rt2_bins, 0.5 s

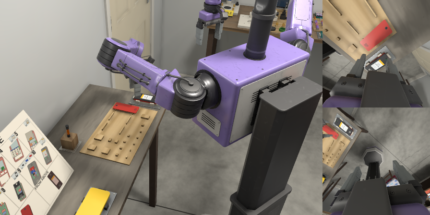R 400 -138 357, 0 0 -100, 0 -100 0, 94. L 569 127 100, 0 0 -100, 98 -22 1, 60. Base. Camera -523 771 962, 64 -47 -61, -57 -82 3

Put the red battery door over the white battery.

0 128 128 128 128 128 128 0 128 142 122 128 128 60 93 128 128 128
